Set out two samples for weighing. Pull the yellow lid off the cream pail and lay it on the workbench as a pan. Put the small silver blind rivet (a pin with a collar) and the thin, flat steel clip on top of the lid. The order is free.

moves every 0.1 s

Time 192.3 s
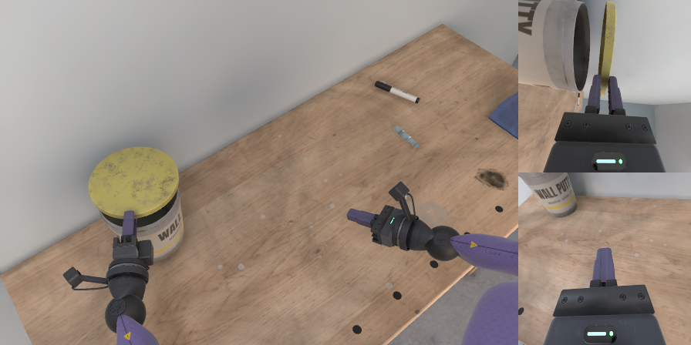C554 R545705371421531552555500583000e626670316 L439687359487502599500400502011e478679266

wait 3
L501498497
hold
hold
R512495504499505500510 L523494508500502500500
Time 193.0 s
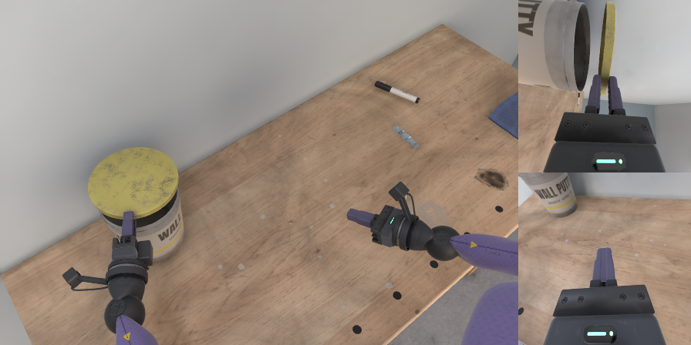C554 R545705372421531552555500583000e626670316 L439687359487502599500400503011e478679266

R523490509497510499507 L545491518499504500500
R528488510496512499500 L553490522498505500500
R527489510496512498503 L553490522498505500500
R526489510497512498500 L552490522498505500500
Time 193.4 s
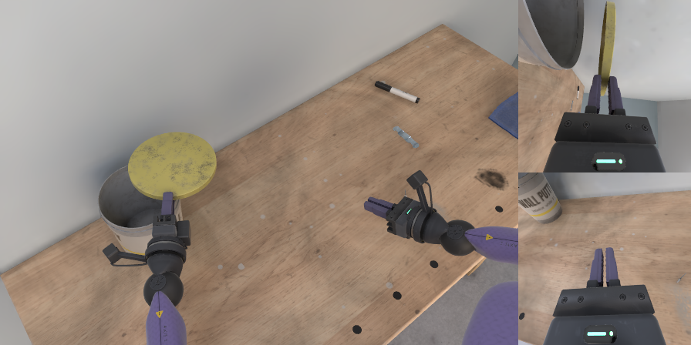C554 R555701376431536563568503573004e630660316 L459684369493505600500400505011e477677267

R526489510497512498505 L551489522499505500500
R526489510496512499500 L552490522499506501500
R525489509496511499503 L550490520498506501500
R519491506498508499500 L537491513
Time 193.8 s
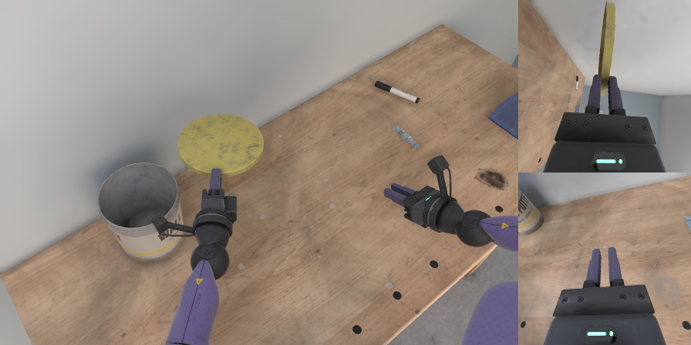C554 R566697382444541572580505560011e631650315 L481681380500507600501400507011e476672276

R512494503499505499500 L524494507499502500500
R508496501499504499500 L517495503500502500500
R508496501499504499500 L515495502500502500500
R509496502499504500500 L515495502
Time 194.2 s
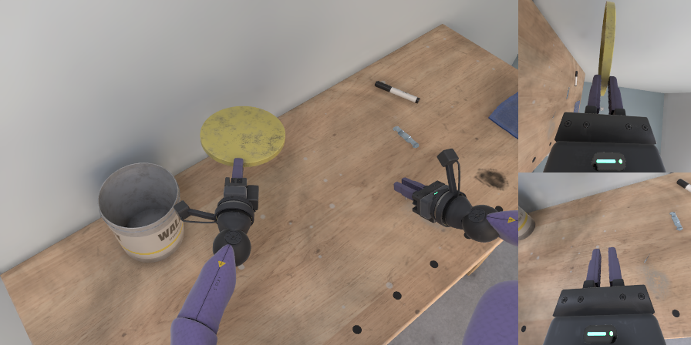C554 R570695383449543575584505554011e631646314 L490679384503508600501400508011e477668282

R509496502499503500500 L515495502500501500500
R513495503498505499503 L524495506499503500500
R520492506498509498500 L539493513499504500500
R526489509497511499504 L550491517499505500500
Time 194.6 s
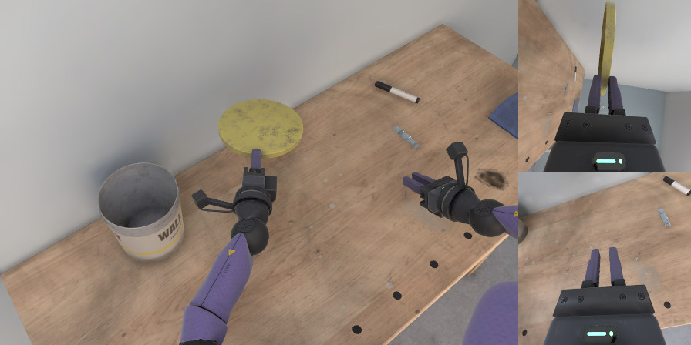C554 R575693385455545577587506548014e630642313 L498677388505509599501400509011e479673288

R528489510496512499500 L554490518499505501500
R527489509496512498500e489487497 L555489518499505501500
R526489508497512498500e491490497 L554489517499506500500
R526489508497512499504e490492498 L553490516499505500500
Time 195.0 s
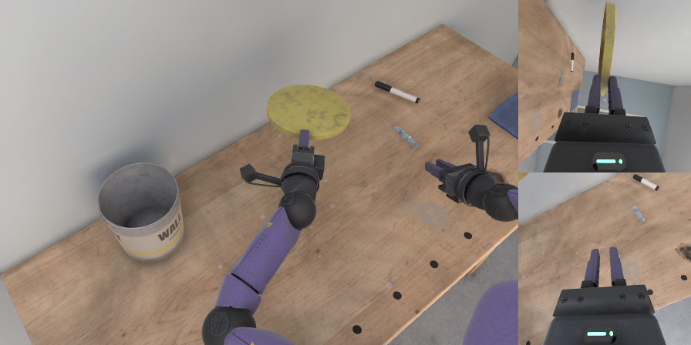C554 R587688391470550581595506531015e627635310 L521674397513512598503401512011e490679303

R527488508497512499500e492494499 L553490516499505500500
R527489508497512498500e495498500 L553490516499505500500
R527489507496512498500e497501501 L553490515499504500500
R527490506496512499505e499504502 L553491515499504499500
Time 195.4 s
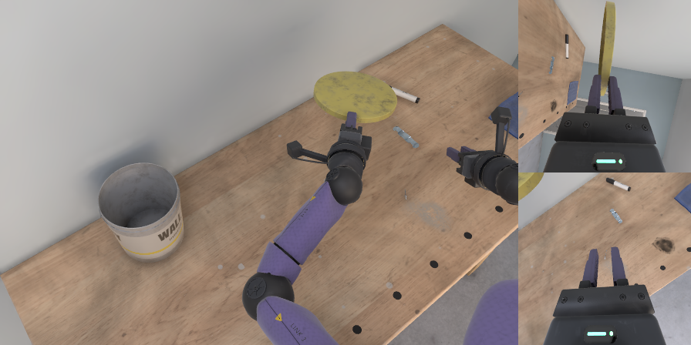C554 R600683396488556582599504511019e626633309 L547670406521515597505401514011e505680317

R526490506497512499500e502509505 L553491515499504499500
R526490506496512498500e505514506 L553491514499504500500
R526490506496512498500e506517506 L552491514499505500500
R526490505497511499504e504518509 L550491514499504499500
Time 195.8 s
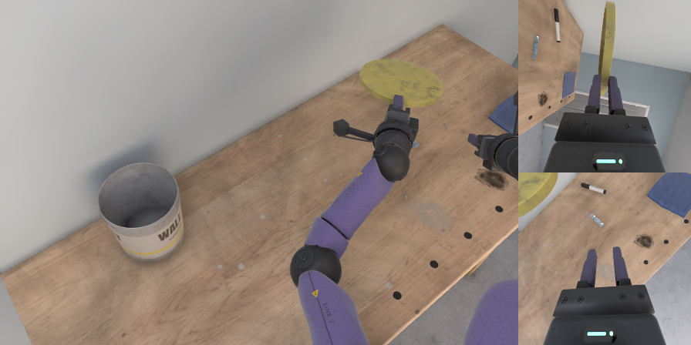C554 R611678400504561580600502493024e628636310 L570666414528517595506401516011e524675326

R524491505497511499500e499518508 L546492512498503499500
R518493503498508499500e495516508 L536494508499503500500
R510496500499505499500e495513506 L520497504
R504497498 L507499499500501499500
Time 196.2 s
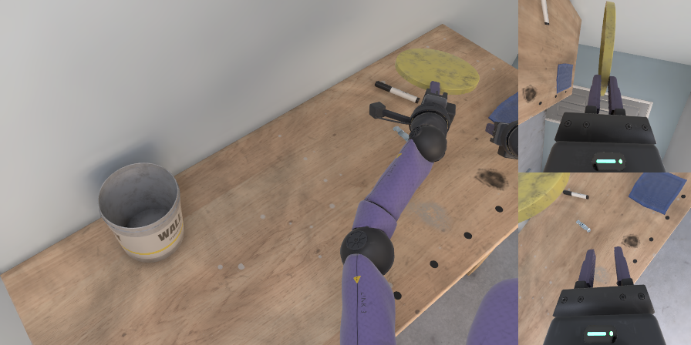C554 R619676403514563576598501482028e629640312 L586663420532519593508402517011e542666328

L501500497
hold
hold
hold
hold
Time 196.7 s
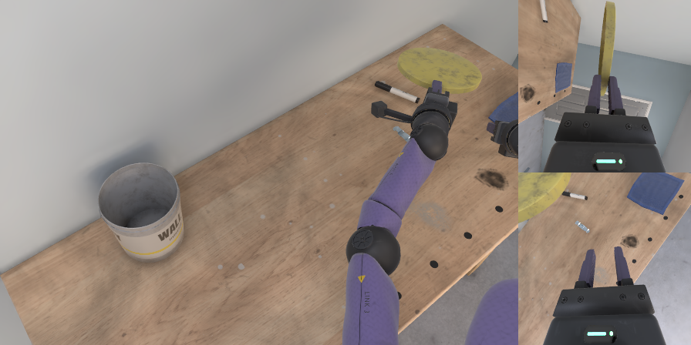C554 R619675403515563576598500480028e629641312 L587664420532519593507402517011e543666328

hold
R499500496
R498500495
hold
hold
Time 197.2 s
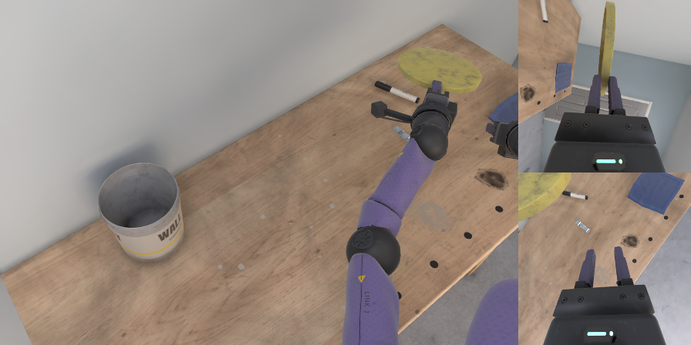C554 R619675403515563576598500481028e629640312 L587664420532519593507402517011e543666328

hold
hold
L499499495e501493500
Le499487501
hold
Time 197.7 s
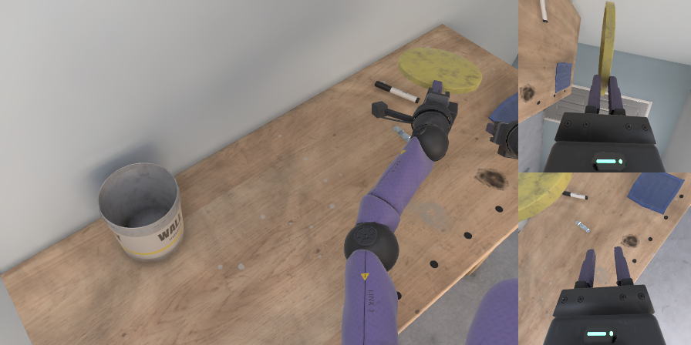C554 R619675403515563576598500481028e629640312 L587664420532518593507402517011e542663328

Le501489500
Le502485500
hold
Le504491499
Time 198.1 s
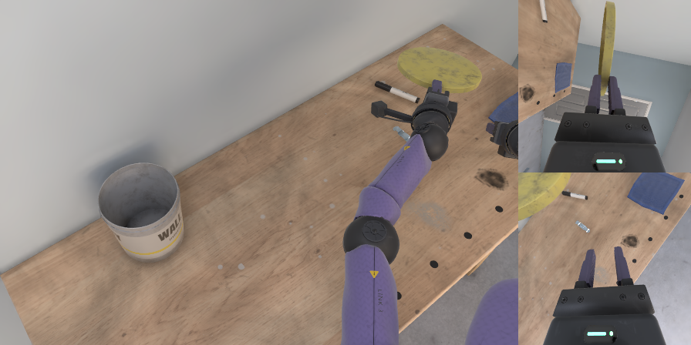C554 R619675403515563576598500481028e629640312 L587663420532519593506402517011e541658328

Re496504503 Le506488498
Le507489498
hold
hold
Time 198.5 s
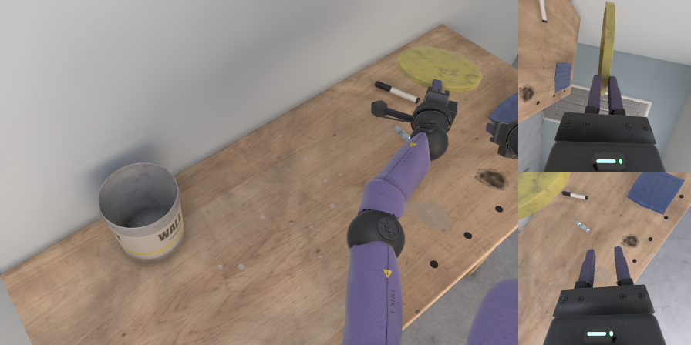C554 R619675403515563576598500481028e629640312 L587663420532518593506402517011e541653328

hold
L498501495
hold
hold
R500501496e499512504 L499502494e505503500
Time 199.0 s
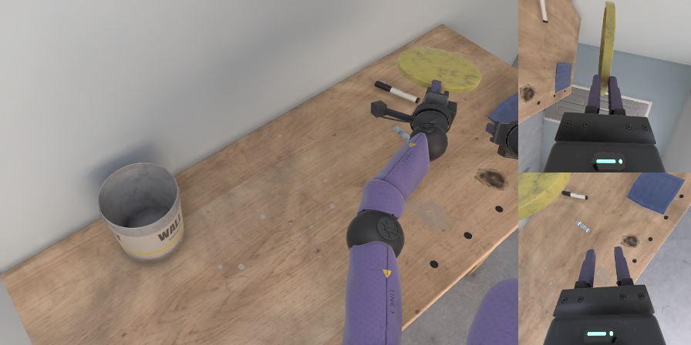C554 R619675403515563576598500481028e629640312 L587663421532519593506402517011e541654328

R500506497e502520505 L499507495e504509500
R500511497e503525506 L499511495e502518502
R500516497e503528505 L499516495e500523503
R500521497500500500500e503532505 L499521495500500500500e500528503
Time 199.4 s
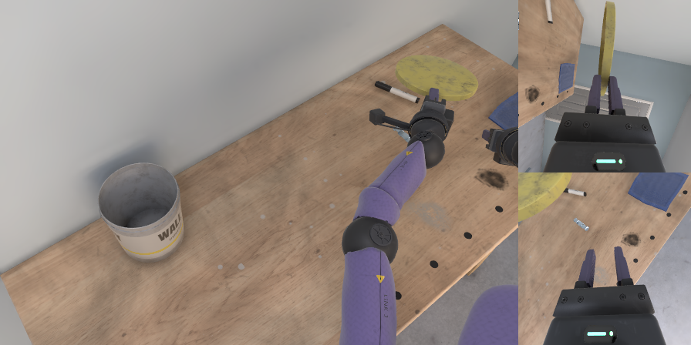C554 R619682403515563576598500480028e631648313 L587670420532519593507402518011e540659328

R500524497e503535506 L498525496e500531504
R499527497e503536506 L499528496e500534504
R500528497e502535506 L499528496e500533504
R500524497500500500500e501531505 L499524496500500500500e500529503
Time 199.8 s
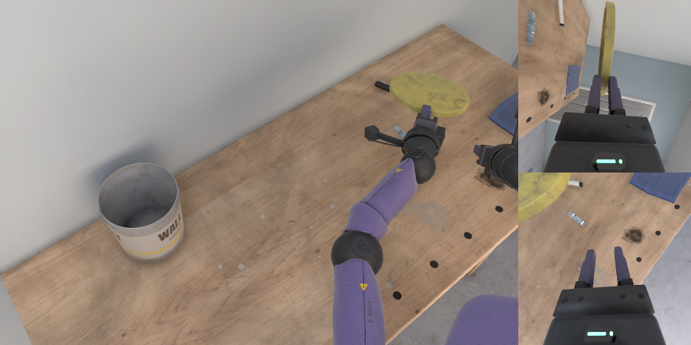C554 R619694403515564576598500480028e634662315 L587682421532519593507402518011e538673330

R499522497e500530505 L499522496e501528503
R499520497e500528505 L499520496e501526503
R500520497e500527505 L499520496e501525503
R500520497e500527505 L499521496e501526503
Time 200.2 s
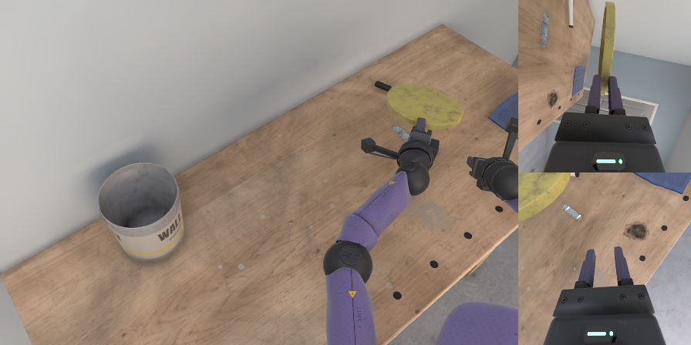C554 R619702403515564576598500480028e637673316 L587690420532519593507402518011e536684331

R500520497e499526505 L499520496e502525503
R499517498e498523504 L499516497e503521503
R499516498e498522504 L499516497e503520503
R500516497e499523504 L499517497500500500500e503521503
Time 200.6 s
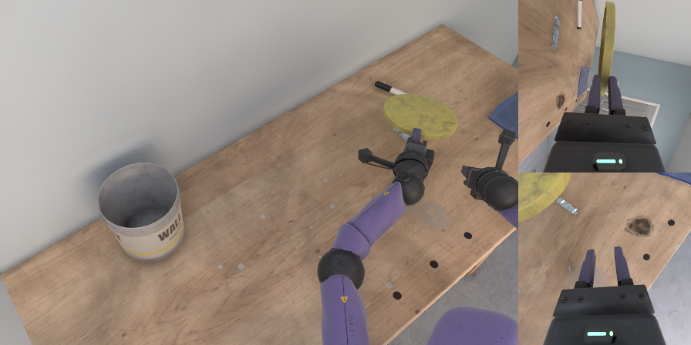C554 R619711403515564576598500480028e638683317 L587700420532519593507402518011e535693333

R500516497e499523504 L500517497e503521503
R500517498e499524505 L500518497e502523503
R500519498e499526505 L499519497e502526504
R500519498e500526505 L499518497e502525503
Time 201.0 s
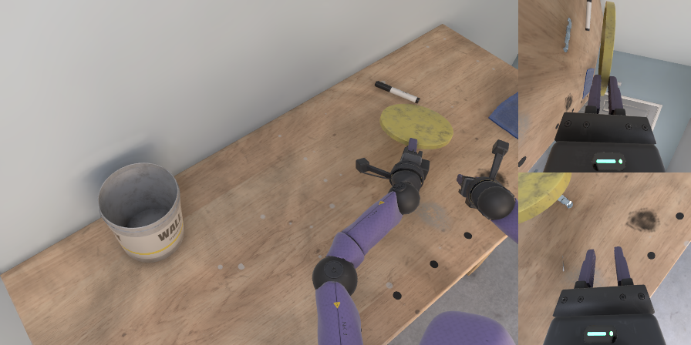C554 R619720403515564576598500480028e640693318 L587708420532520593507402518011e534704334

R499517497e499523505 L499516497e502522503
R499516497e499522505 L499515497e502521503
R500516497e499523505 L499516497e503523504
R500516498e499525505 L500516497e503523504
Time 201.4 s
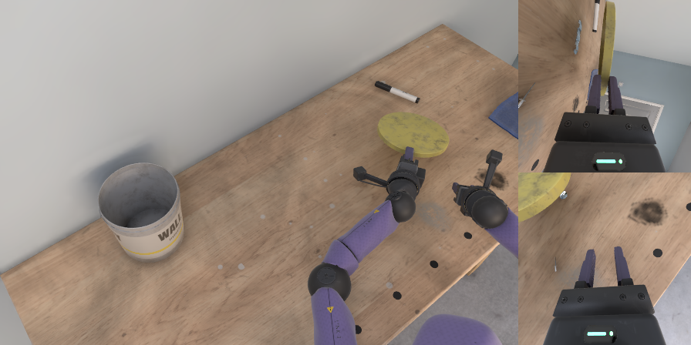C554 R619727403515564576598500480028e641702319 L587715420532520593507402518011e533713335

R500513498e499525505 L500514498e503523504
R499509498e498521505 L499508498e503519504
Re497514504 L499502497e504512502
hold
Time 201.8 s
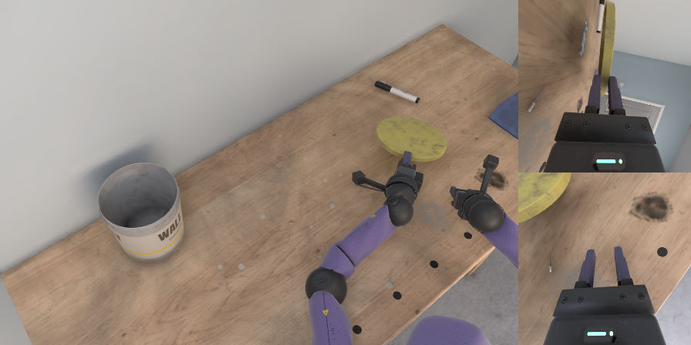C554 R619730403515564576598500480028e642710320 L587719420532519593507402518011e532721336

R500500497 L500499497501500500500
hold
L499501498
hold
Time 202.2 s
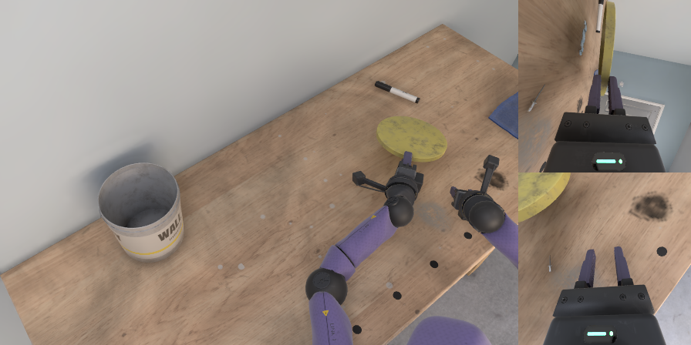C554 R619730403515564576598500480028e642711320 L587718420532519593507402518011e532721336

Le502496500
L500500498e501488500
Le501483500
Le501482499
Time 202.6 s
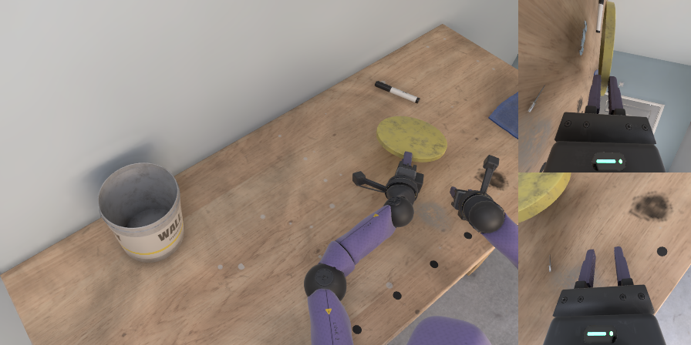C554 R619730403515564576598500480028e642711320 L587719420532519593507402517011e531717336

Le503482499
Le504482498
Le506482498
Le507484498
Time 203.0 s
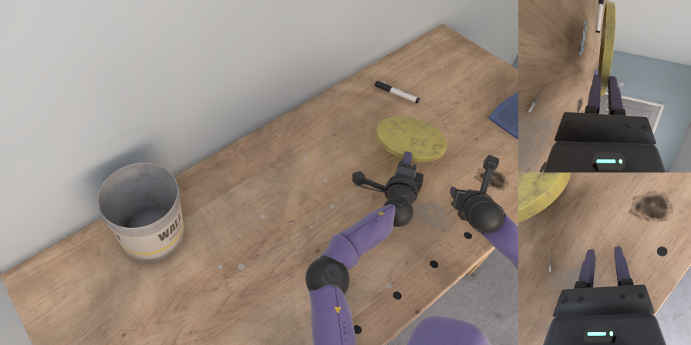C554 R619731403515564576598500480028e642711320 L587719420532519593507402517011e531708336

hold
Re496500502 L499500497e506497500
hold
hold
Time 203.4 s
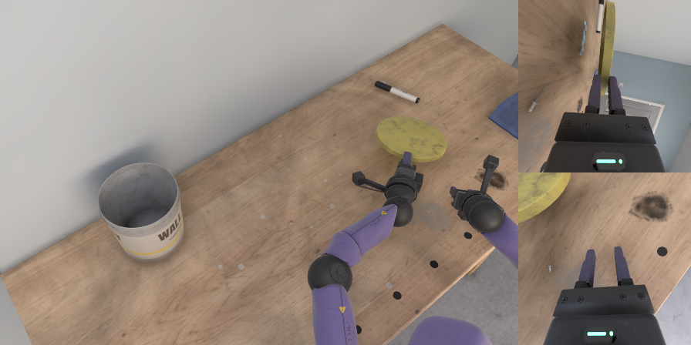C554 R619730403515564576598500480028e642710320 L587719420532519593507402517011e532704335

hold
L501508509499500500500
L502517519497500500500
L503519518497500500500
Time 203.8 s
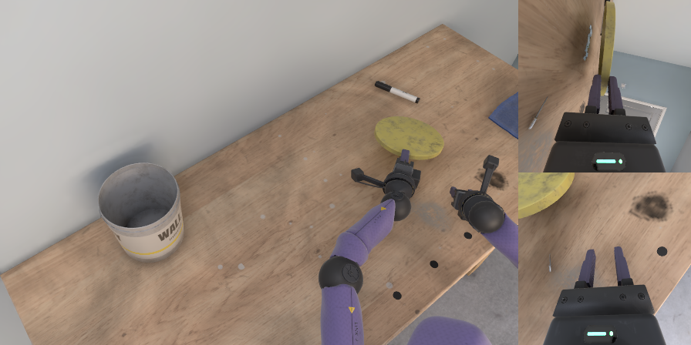C554 R619731403515564576598500480028e642710320 L587724426532522592507402521011e537707336

L503516512498499500500
L502513504
L500511498
L498509495
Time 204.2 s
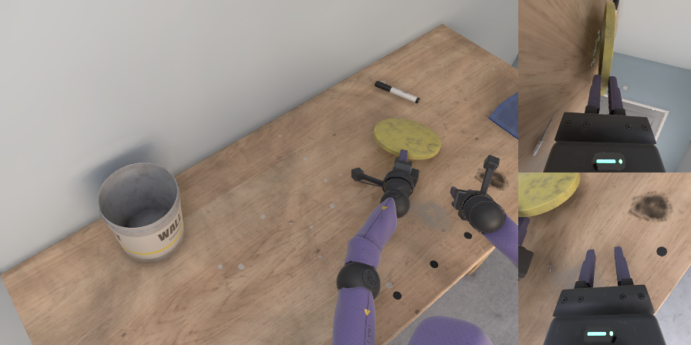C554 R619730403515564576598500480028e642710320 L589729429531523592507403522011e546713335

L498507494
L498506494
L498504494
hold
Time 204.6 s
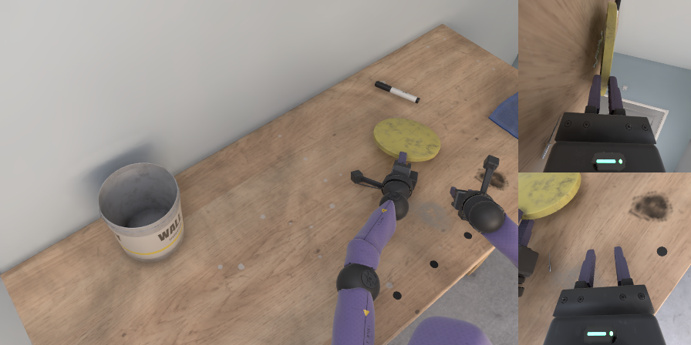C554 R619731403515564576598500480028e642710320 L589731430532522592506402521011e547714336

L498501494
hold
hold
L497502491499500501500
L495502487
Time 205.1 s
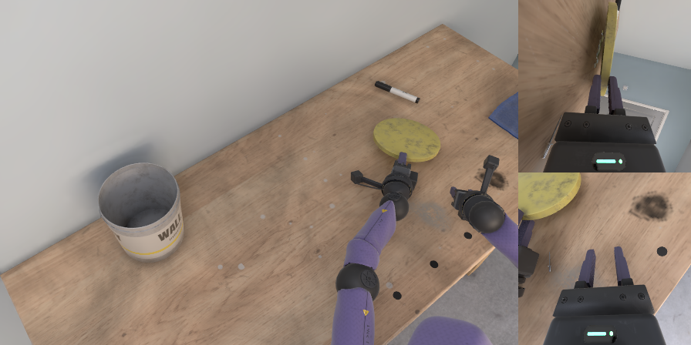C554 R619731403515564576598500480028e642710320 L589731429531522592507403521011e545714336

L493501483
L492500481499502500500
L488500480499504500500
L482499480500506500500
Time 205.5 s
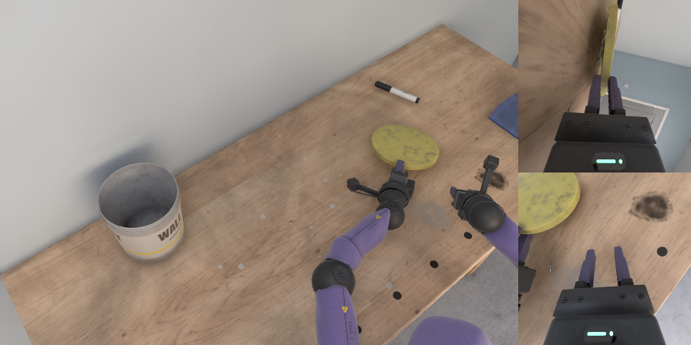C554 R619731403515564576598500480028e642710320 L585731422534523591508403522011e532712336

L478499479500508500500e465495495
L476500478500510500500
L475500479500510500500
L474500480500509500500
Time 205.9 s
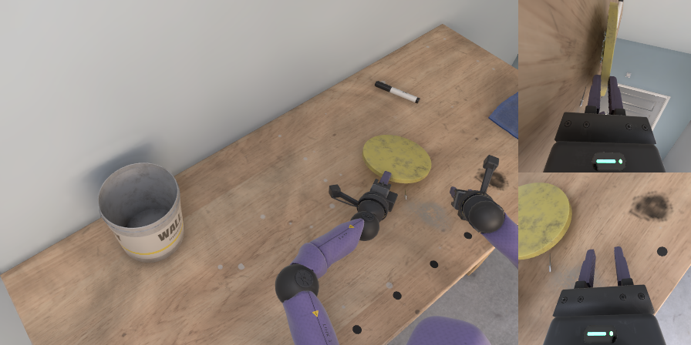C554 R619730403515564576598500480028e642710320 L575731413546522586510403520011e515710332

L473500481500509500500
L473500482499510500500
L473500483500510501500
L472500484500509500500
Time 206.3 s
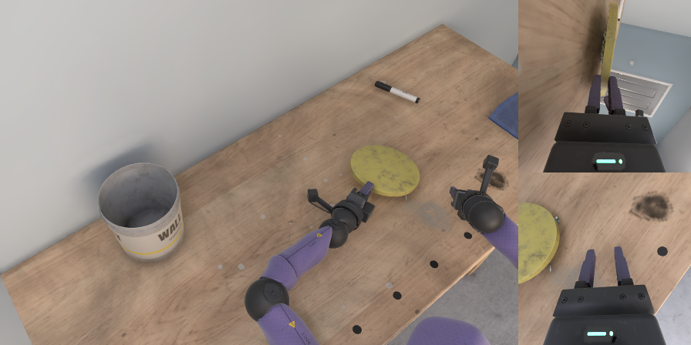C554 R619730403515564576598500480028e642710320 L563731406557522579513403518011e501710325

L471500485499509500500
L471500486499510501500
L471500487500510501500
L470500489500509501500
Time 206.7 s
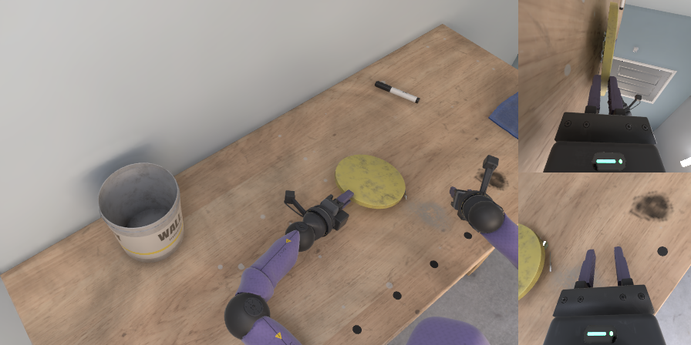C554 R619730403515564576598500480028e642710320 L551731400568522569515403516011e493708317

L470499490500509501500
L470499490500509500500
L470499491500509500500
L470499492500509501500
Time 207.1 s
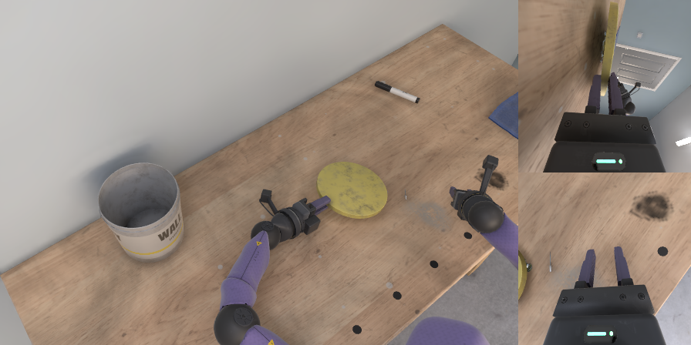C554 R619731403515564576598500480028e642710320 L537731396578522559517403514011e489709313

L472499491500507501500e499508502
L473499490500505501500e497510500
L474499487
L477499485
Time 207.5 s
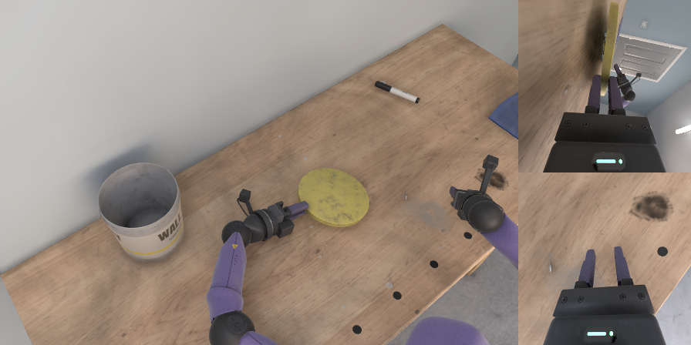C554 R619730403515564576598500480028e642710320 L526731392582523552519403513011e487712310

L481499486500500500500
L486499489
L490499491
L494498493
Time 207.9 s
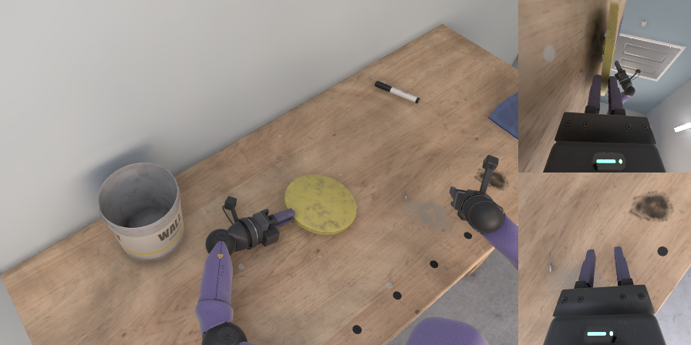C554 R619731403515564576598500480028e642711320 L517732387582523552519403513011e484713305

L499494497
L505489499500501500500
L514481496500504500500
L524476490500507500500
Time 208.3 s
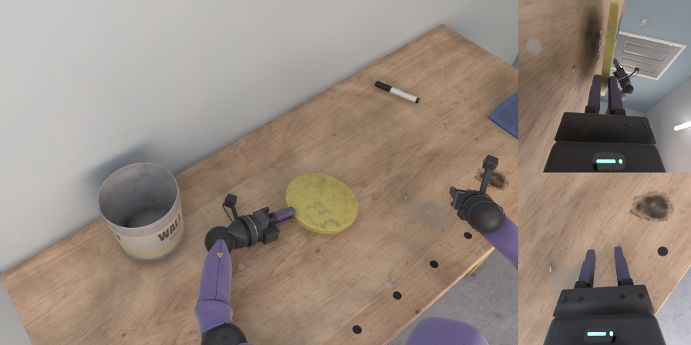C554 R619731403515564576598500480028e642711320 L519727386583523550519403512011e484711305

L535483481500512500500
L542494474500517500500
L545499471501518499500
L545500470500518499500
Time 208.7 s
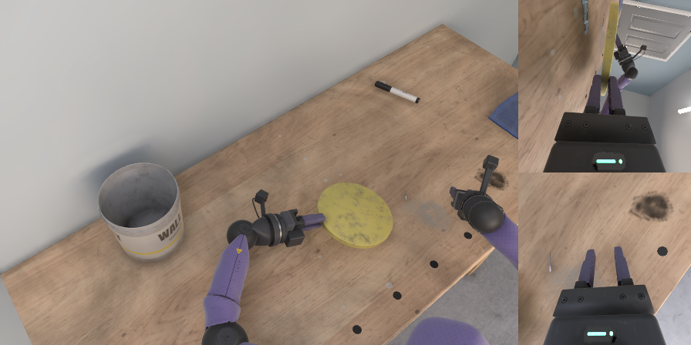C554 R619730403515564576598500480028e642711320 L534723379591523534521403509011e484710306

L542500471500518500500e509494513
L537500475500516500500
L525500482500511500500
L513500489500506500500
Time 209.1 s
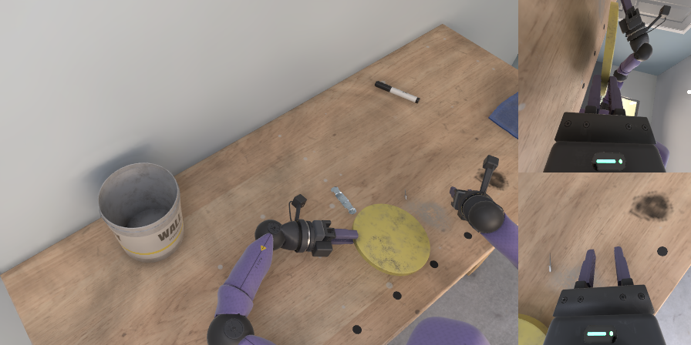C554 R619731403515564576598500480028e642710320 L551723368597523510523403503011e487708309

hold
L502499498
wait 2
L501499498
hold
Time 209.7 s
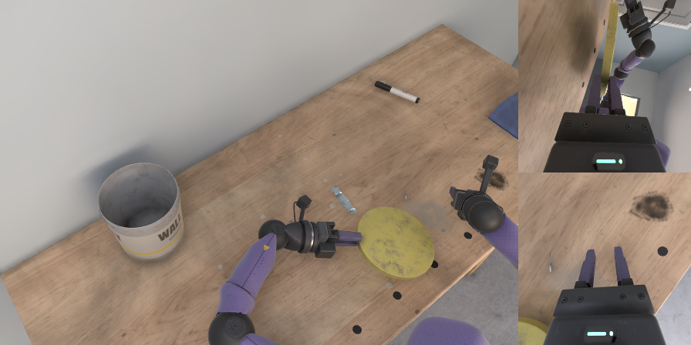C554 R619731403515564576598500480028e642710320 L553724367597523508523403502011e487708310

R490499499 L501502498500500501500
R471500500501499500500 L501507498500500505500
R458500502 L500511498500500506500
R455500502501499500500 L500512498
